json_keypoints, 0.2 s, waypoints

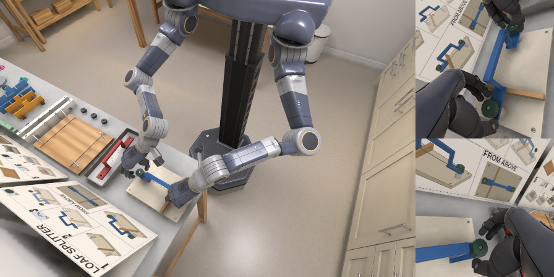R 590 -111 73, 0 0 -100, 82 -58 0, 40, tips 14 19 124, 24 74 125, 6 74 125, -10 39 64, -22 39 59. L 589 90 73, 0 0 -100, -68 73 1, 39, tips 16 -20 125, 23 -74 126, 6 -74 125, -10 -40 63, -21 -39 57. Base. Camera 763 292 847, -48 -27 -84, -50 87 1
{"right": {"points": [590.5, -110.8, 193.1, 565.6, -94.1, 73.1, 614.3, -128.7, 73.1], "thumb": [14.2, 19.1, 124.3], "index": [24.1, 73.7, 125.2], "middle": [6.1, 74.0, 125.2], "ring": [-9.7, 39.1, 63.7], "little": [-21.6, 39.1, 58.7]}, "left": {"points": [589.1, 89.3, 193.2, 568.5, 111.5, 73.4, 608.9, 68.1, 73.0], "thumb": [15.8, -19.7, 124.6], "index": [23.4, -73.8, 125.6], "middle": [6.1, -74.2, 125.5], "ring": [-9.7, -39.6, 63.4], "little": [-21.5, -38.8, 57.4]}, "base": [0.0, 0.0, 0.000]}

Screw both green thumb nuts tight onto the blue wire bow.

{"right": {"points": [589.6, -111.3, 217.3, 564.6, -94.5, 97.4, 613.5, -129.2, 97.3], "thumb": [14.4, 19.2, 124.4], "index": [24.0, 74.1, 125.2], "middle": [6.0, 74.1, 125.1], "ring": [-9.7, 40.1, 65.7], "little": [-21.1, 38.7, 58.3]}, "left": {"points": [587.9, 92.8, 223.4, 566.5, 112.5, 103.3, 607.5, 69.9, 103.6], "thumb": [15.9, -19.8, 124.9], "index": [23.4, -73.1, 125.7], "middle": [6.5, -73.7, 125.5], "ring": [-9.7, -39.8, 64.8], "little": [-21.5, -38.8, 59.1]}, "base": [-0.2, 0.0, 0.000]}
